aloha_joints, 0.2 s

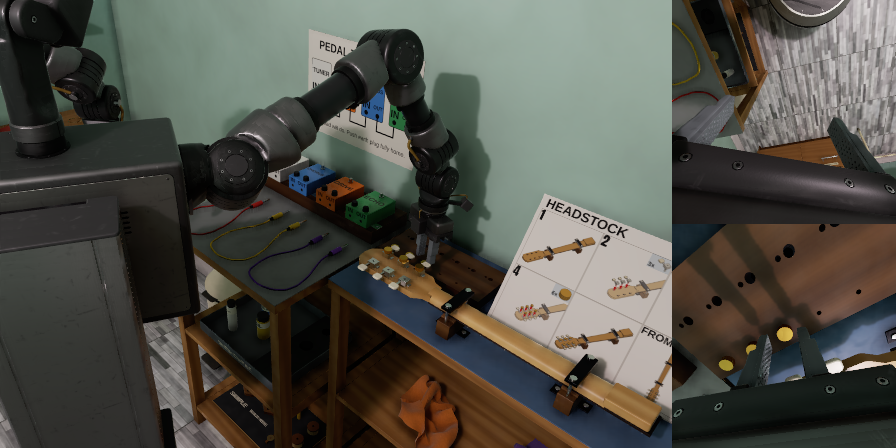R joints -41 124 -57 95 13 20 15, 212 -729 61, 0 0 -100, -99 -14 0, 31. L joints 129 -14 -128 98 -37 32 -156, 454 -52 211, 0 0 -100, 0 100 0, 110. Torso joints 776. Base. Camera -745 -138 829, 79 -30 -53, -33 -94 3
[2.260, -0.248, -2.235, 1.710, -0.646, 0.556, -2.718, 1.00, -0.722, 2.171, -0.995, 1.666, 0.234, 0.347, 0.257, 0.29, 0.776, 0.000, 0.000, 0.000]

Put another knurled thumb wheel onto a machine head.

[2.260, -0.248, -2.235, 1.710, -0.646, 0.556, -2.718, 1.00, -0.740, 2.152, -0.972, 1.657, 0.224, 0.336, 0.253, 0.29, 0.776, 0.000, 0.000, 0.000]
